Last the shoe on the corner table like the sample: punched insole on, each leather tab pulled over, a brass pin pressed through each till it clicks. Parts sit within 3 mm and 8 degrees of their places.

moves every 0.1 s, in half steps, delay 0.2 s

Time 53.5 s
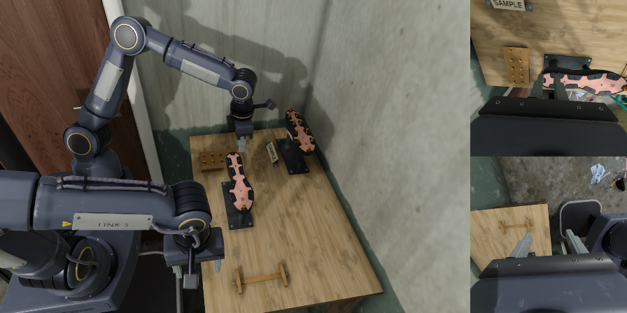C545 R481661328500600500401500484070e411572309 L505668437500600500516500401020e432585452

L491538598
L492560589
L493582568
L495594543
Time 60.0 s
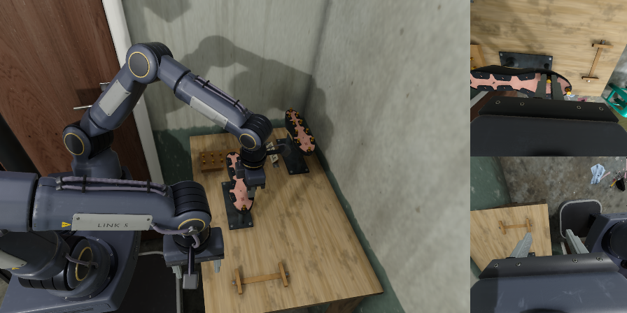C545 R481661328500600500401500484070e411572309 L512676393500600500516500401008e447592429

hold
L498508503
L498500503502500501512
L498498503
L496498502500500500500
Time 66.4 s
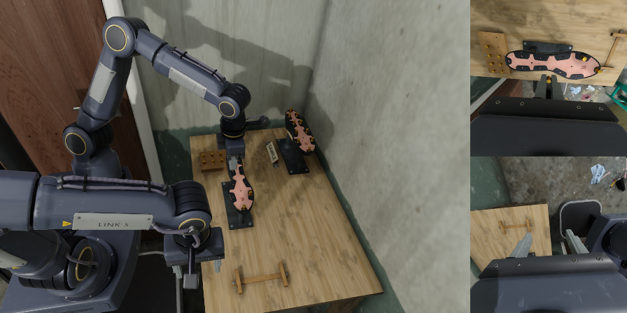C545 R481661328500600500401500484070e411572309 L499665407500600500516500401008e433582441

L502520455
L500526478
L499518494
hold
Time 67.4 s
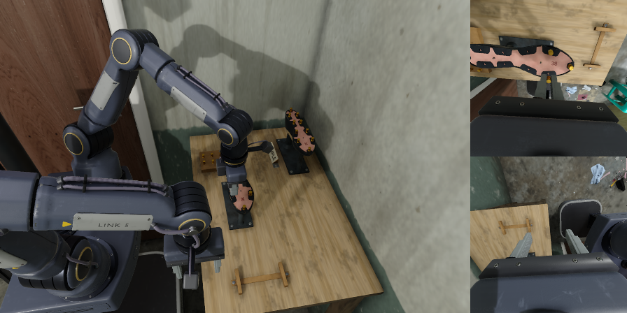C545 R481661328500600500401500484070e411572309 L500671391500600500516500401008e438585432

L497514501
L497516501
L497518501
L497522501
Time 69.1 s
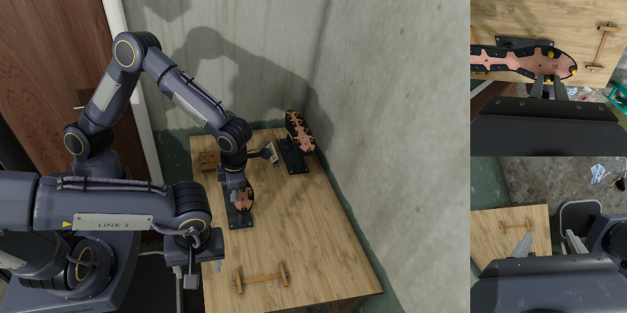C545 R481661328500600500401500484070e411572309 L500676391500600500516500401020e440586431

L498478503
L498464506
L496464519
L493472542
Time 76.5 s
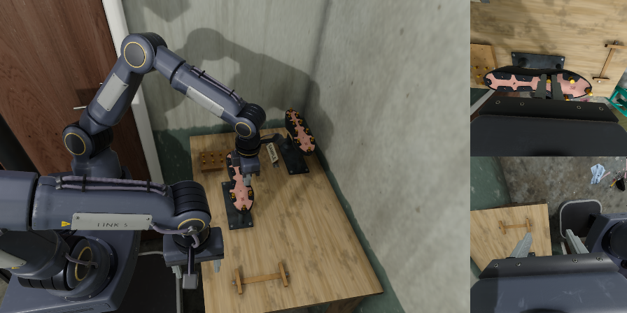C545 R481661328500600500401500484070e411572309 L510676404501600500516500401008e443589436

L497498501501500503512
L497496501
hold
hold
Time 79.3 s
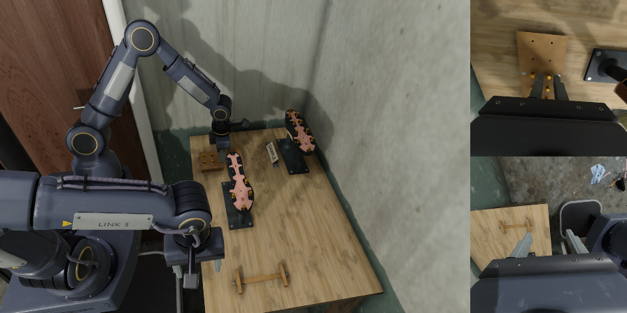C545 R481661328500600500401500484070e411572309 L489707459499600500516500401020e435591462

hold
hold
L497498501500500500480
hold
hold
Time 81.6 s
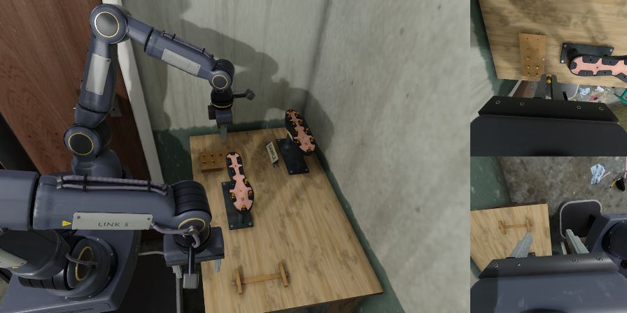C545 R481661328500600500401500484070e411572309 L491669446500600500516500401008e419580456

L522496396500500500500
L521500398
L520500403
L518502413
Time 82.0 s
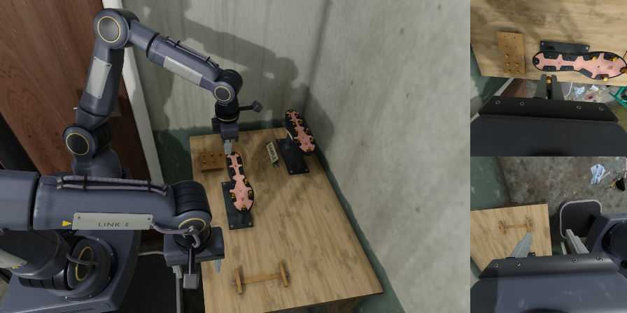C545 R481661328500600500401500484070e411572309 L496666424500600500516500401008e426580449

L513508431
L507520458
L503528478
L501520496
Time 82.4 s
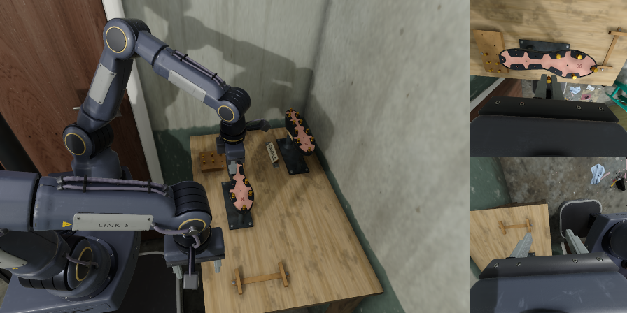C545 R481661328500600500401500484070e411572309 L499666405500600500516500401008e433583440

hold
hold
L497498501
L497500501
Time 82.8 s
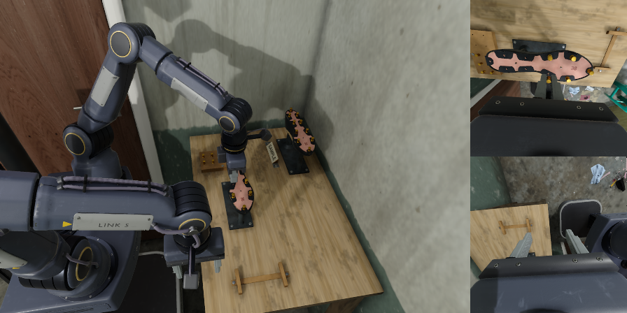C545 R481661328500600500401500484070e411572309 L500671403500600500516500401008e436584438

L498506499
L500512500
L499514502
L497514501
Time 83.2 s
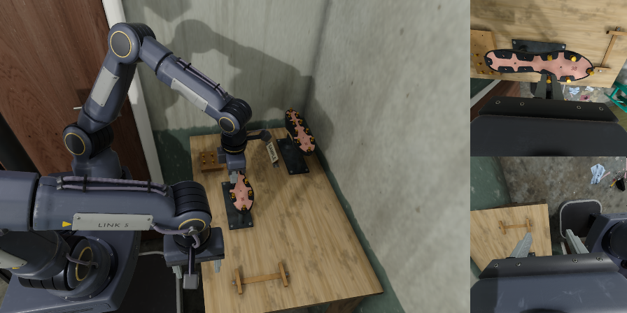C545 R481661328500600500401500484070e411572309 L500672402500600500516500401008e436584438

L497516501
L497518501
L497522501
L497524501
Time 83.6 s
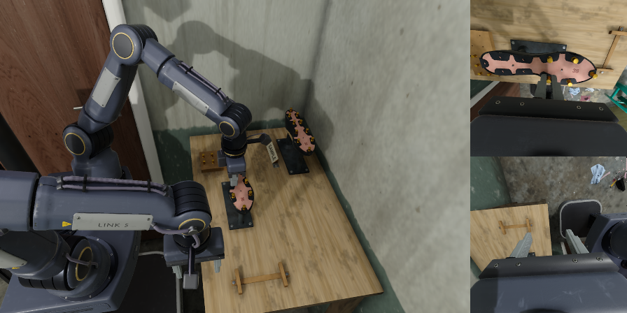C545 R481661328500600500401500484070e411572309 L500675402500600500516500401008e437585438

L497520501
hold
hold
L497508501
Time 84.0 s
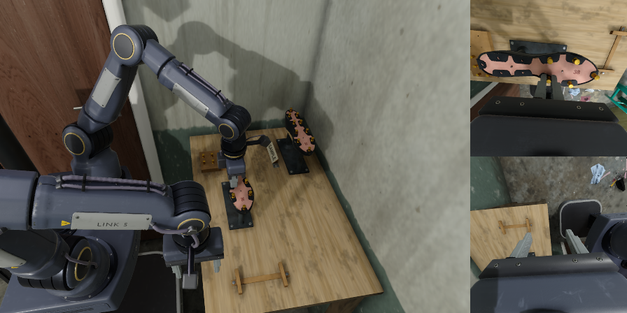C545 R481661328500600500401500484070e411572309 L500676402501600500516500401008e438585437

L497500501500500500512
L497498501
hold
hold
hold
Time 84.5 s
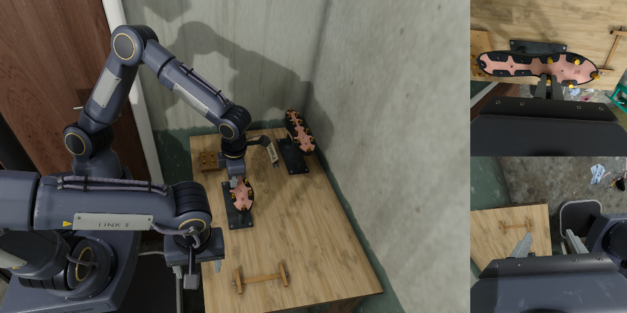C545 R481661328500600500401500484070e411572309 L500676402500600500516500401008e437585438

hold
L497494501
L497478501
L498464503
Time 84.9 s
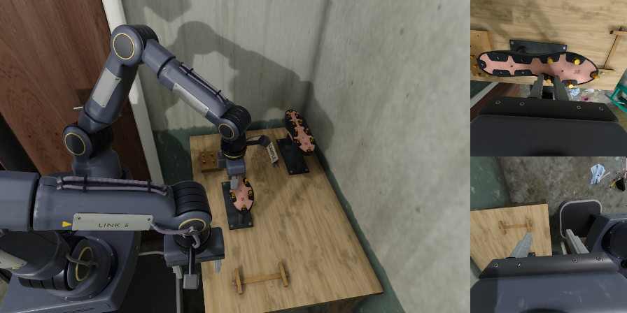C545 R481661328500600500401500484070e411572309 L500676402500600500516500401020e437585438

L494464520
L489472541
L483484571
L479494592
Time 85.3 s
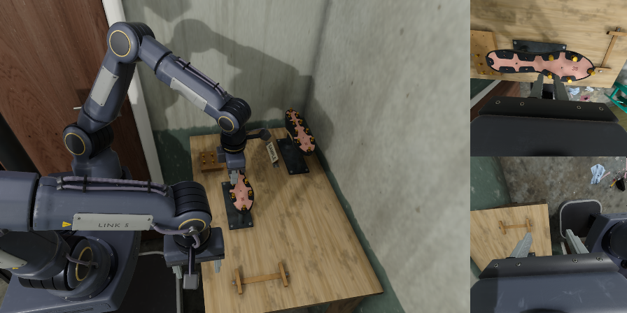C545 R481661328500600500401500484070e411572309 L500670404501600500516500401020e435583439

L475500604
L473500607
L473500610
L475500608
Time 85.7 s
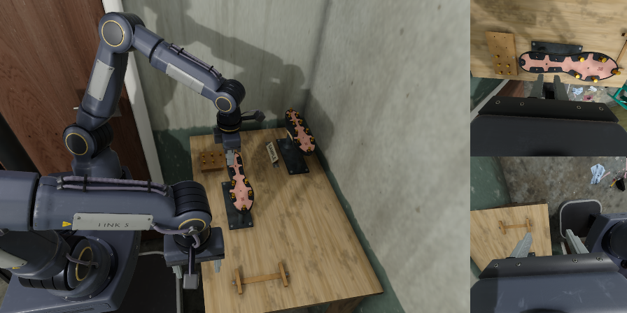C545 R481661328500600500401500484070e411572309 L496668422501600500516500401020e427581448

L475506604
L475518604
L477538598
L479558587
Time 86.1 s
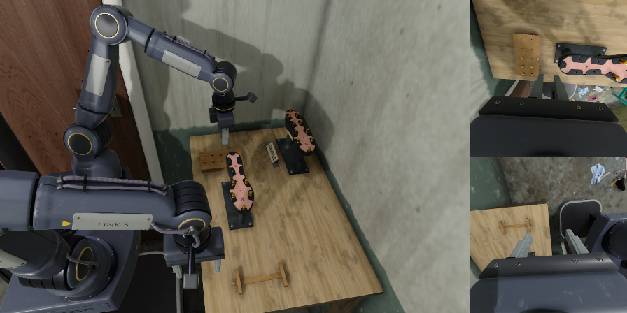C545 R481661328500600500401500484070e411572309 L492669443501600500516499401020e420580456

L483580564e521522529
L488596545e534530528
L494600523
L496600509
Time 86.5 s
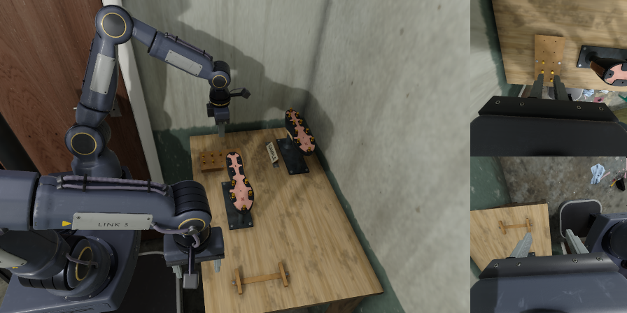C545 R481661328500600500401500484070e411572309 L488682465500600500516500401020e421583462

L497586501
L498562499
L498546499
L498530499
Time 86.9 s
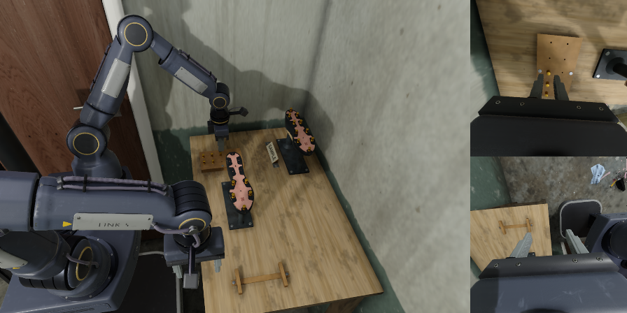C545 R481661328500600500401500484070e411572309 L488701468500600500516500401020e431590465

L497516501
hold
L498498499
L498496499500500500480
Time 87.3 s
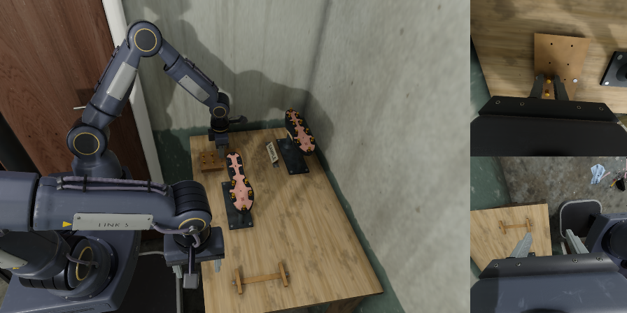C545 R481661328500600500401500484070e411572309 L488710468500600500516500401020e435593466

L498498499
hold
hold
hold
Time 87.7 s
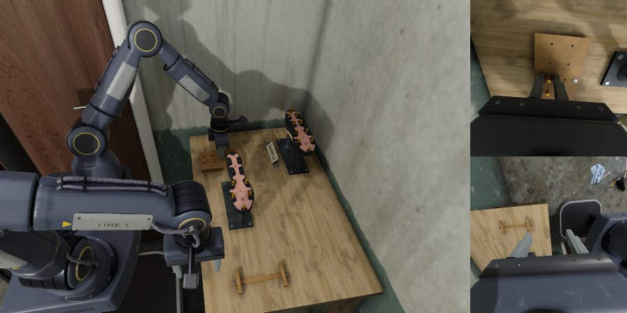C545 R481661328500600500401500484070e411572309 L488710468500600500516500401020e435593466

hold
hold
hold
L498488499
L498476499
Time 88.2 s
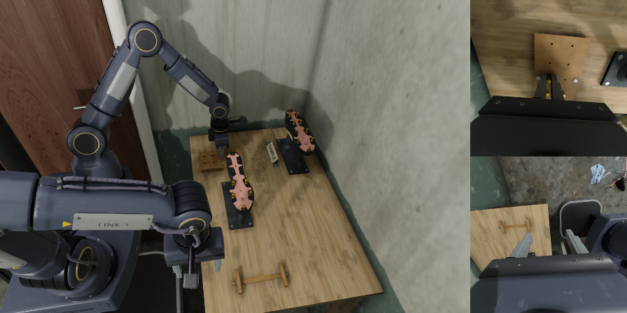C545 R481661328500600500401500484070e411572309 L488710468500600500516500401008e435593466

L498466499
L497456501
L497434501
L498412499
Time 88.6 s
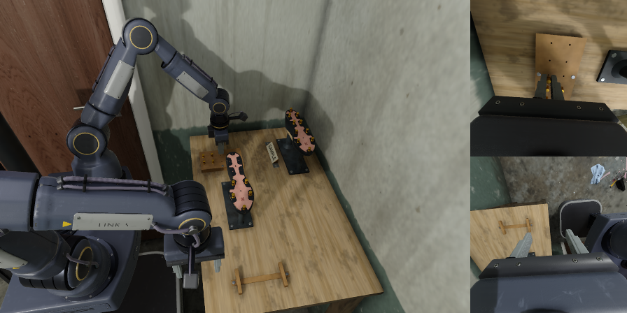C545 R481661328500600500401500484070e411572309 L487705468500600500516500401008e433591466

L503396492
L506394485
L511398466
L520408446
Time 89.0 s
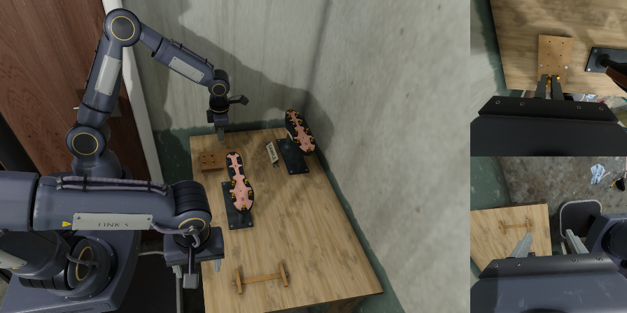C545 R481661328500600500401500484070e411572309 L488686467501600500516500401008e423585463

L527430424
L535450410
L538474402
L539488396
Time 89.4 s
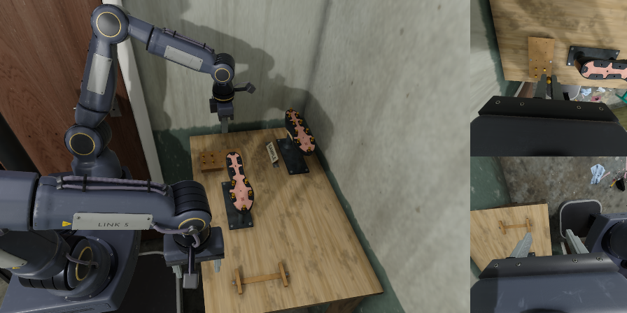C545 R481661328500600500401500484070e411572309 L492669456500600500516500401008e419581459

L538496398
L537498399
L533502409
L529508423
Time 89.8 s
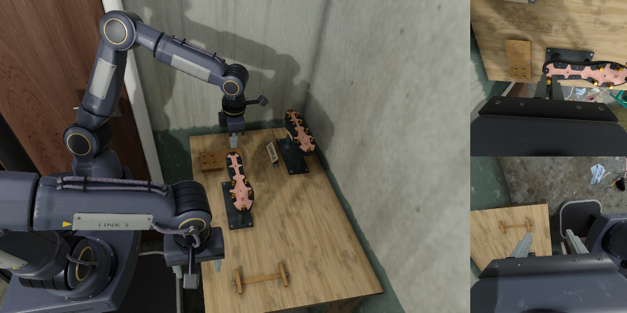C545 R481661328500600500401500484070e411572309 L500666434500600500516500401008e427582451

L518520452
L509528477
L502520494
hold
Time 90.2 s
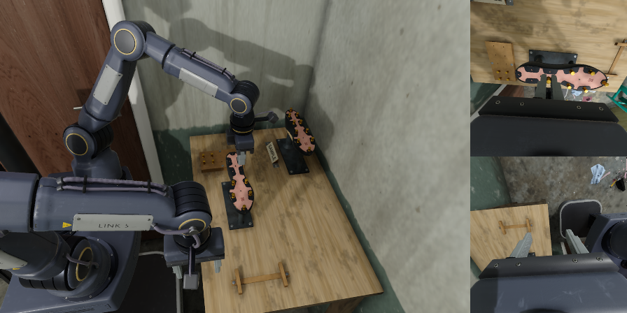C545 R481661328500600500401500484070e411572309 L506669417500600500516500401008e436585444

hold
hold
L497506501
L499512502
L499514502
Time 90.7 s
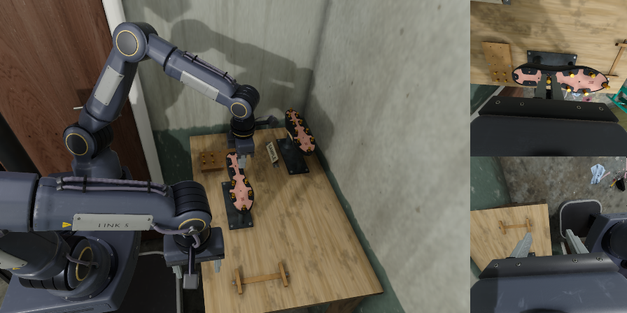C545 R481661328500600500401500484070e411572309 L506671417500600500516500401008e437585443

L499514502
L497516501
L497520501
L497522501
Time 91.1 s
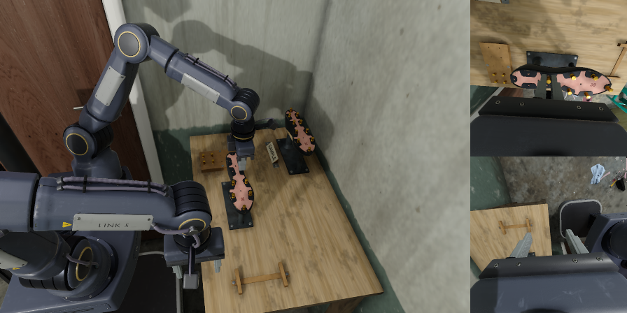C545 R481661328500600500401500484070e411572309 L506674417500600500516500401008e438586443

L497524501
L497520501
hold
hold
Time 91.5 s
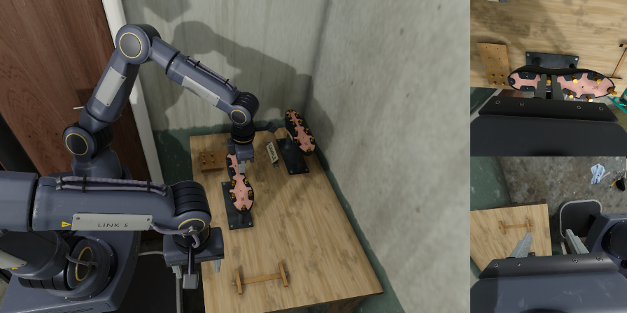C545 R481661328500600500401500484070e411572309 L506676417501600500516500401008e439587443

L497508501
L497500501501500503512
L497498501
L497498501500500500500
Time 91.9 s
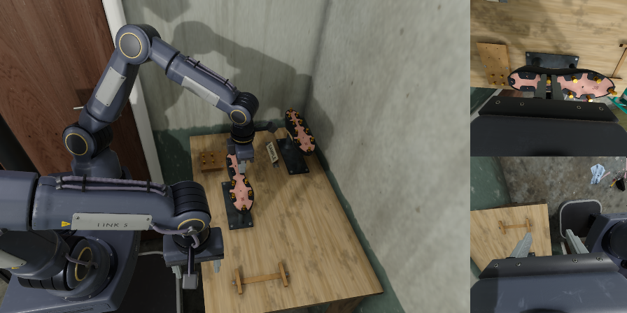C545 R481661328500600500401500484070e411572309 L506676417501600500516500401008e439587443

hold
L497494501
L497480501
L496466502
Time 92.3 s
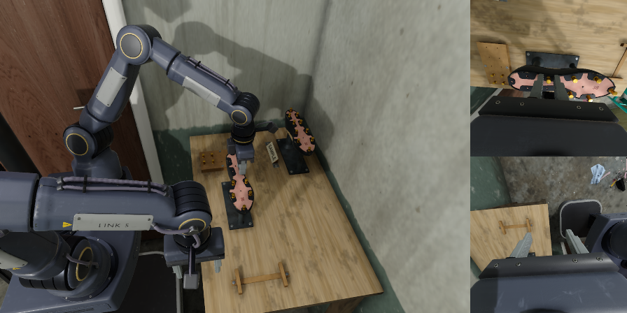C545 R481661328500600500401500484070e411572309 L506676417500600500516500401020e439587443

L488464514
L480470530
L464482553
L452494571
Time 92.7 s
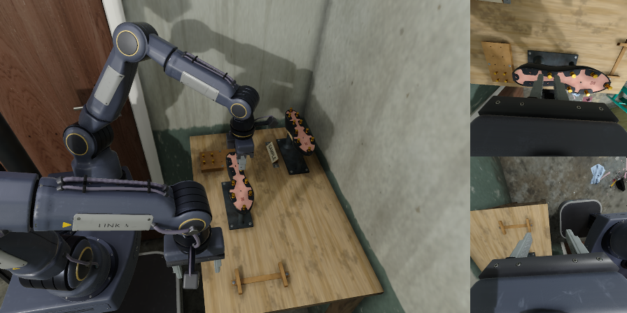C545 R481661328500600500401500484070e411572309 L505671418500600500516500401020e436585444

L445500581
L441502586
L439512586
L441526583
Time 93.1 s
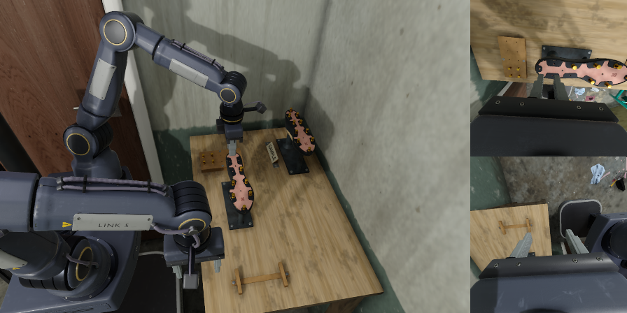C545 R481661328500600500401500484070e411572309 L498669430500600500516500401020e426581451

L448546573
L457566563
L470582545
L479592527
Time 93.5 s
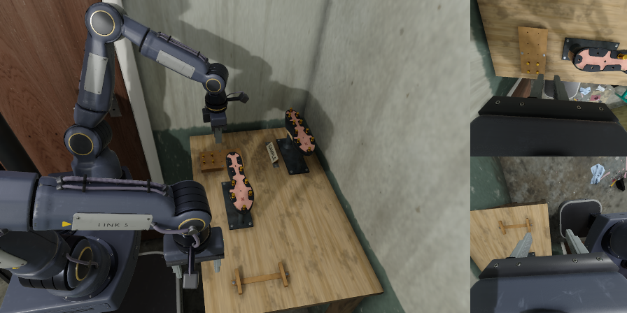C545 R481661328500600500401500484070e411572309 L485675450500600500516500401020e416579458

L488598514
L494594505e554532517
L497578501
L498558499
